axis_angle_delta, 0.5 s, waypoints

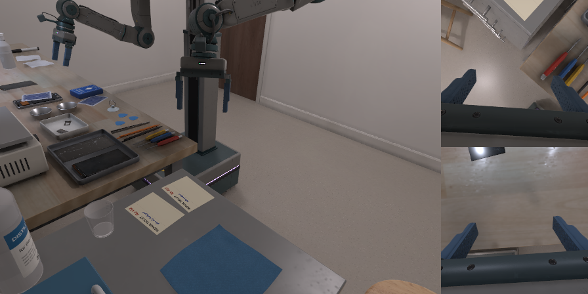R 481 -239 812, 35 0 -94, 0 -100 0, 110. L 423 582 858, 22 21 -95, 58 -81 -5, 110. Camera 895 1081 1149, -64 -57 -51, -69 72 5

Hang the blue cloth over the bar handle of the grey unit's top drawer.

right position: 0.3 0.0 0.8; rotation: 0.00 -1.00 0.00 8.9
left position: 5.8 8.4 -0.3; rotation: 0.22 -0.41 0.88 18.7
